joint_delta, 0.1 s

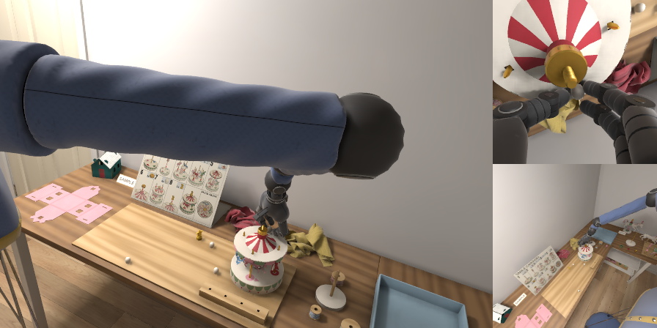R joints 91 50 -121 99 -37 -11 55, 833 -316 937, 35 19 -92, 14 96 25, 16, tips 0 -19 175, 15 20 179, -15 18 178. Torso joints 897. Base. Camera 17 -803 1645, 71 54 -45, 65 -76 10

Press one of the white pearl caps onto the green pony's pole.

R497500500498504502498497t500501502i500501500m500495500 B500500500
